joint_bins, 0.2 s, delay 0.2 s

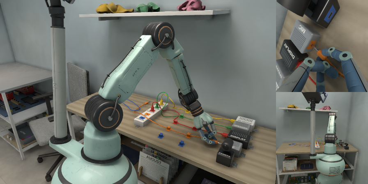R joints 22 31 117 104 -31 135, 371 -317 29, 0 -59 -80, -5 80 -59, 17, tips 0 26 105, 12 1 144, -12 1 144. Torso joints 228. Base. Camera -486 -518 622, 73 57 -37, 60 -80 -3

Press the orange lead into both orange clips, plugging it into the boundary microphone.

129 128 127 128 128 127 4 128 128 128 128 128 128 128 128 128 128 128 128 128
